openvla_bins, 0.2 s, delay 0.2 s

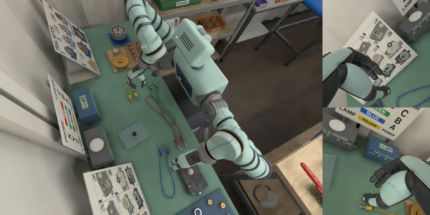R -104 -97 709, 11 56 82, -99 8 8, 23, tips 13 21 105, 18 57 105, 3 57 105. L 69 191 550, -10 43 90, 90 -35 27, 23, tips 13 -21 105, 18 -57 105, 4 -57 105. Base. Camera 859, 10 -43 -90

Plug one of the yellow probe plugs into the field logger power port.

111 132 149 119 199 198 73 128 128 128 128 128 128 128 128 128 128 128 128 128 128 128 74 128 128 128 128 128 128 128 128 128 128 128 128
